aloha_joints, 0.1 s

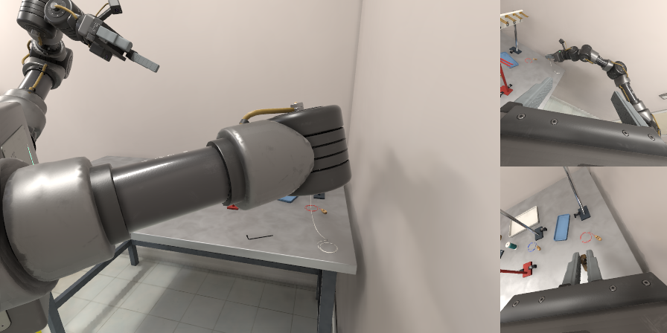R joints 96 12 -105 61 -34 3 -66, 784 -29 957, 55 49 -68, 57 -81 -13, 12. L joints 144 57 -75 136 -55 18 -7, 372 146 1319, 56 -70 -44, -63 -71 33, 110. Torso joints 663. Base. Camera 213 -534 1267, 53 79 -32, 83 -56 -2
[2.520, 0.998, -1.305, 2.375, -0.964, 0.315, -0.114, 1.00, 1.679, 0.217, -1.836, 1.064, -0.595, 0.056, -1.158, 0.11, 0.663, 0.000, 0.000, 0.000]

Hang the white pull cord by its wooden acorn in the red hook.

[2.520, 0.998, -1.305, 2.374, -0.964, 0.315, -0.115, 1.00, 1.675, 0.264, -1.776, 1.153, -0.478, 0.028, -1.195, 0.00, 0.663, 0.000, 0.000, 0.000]
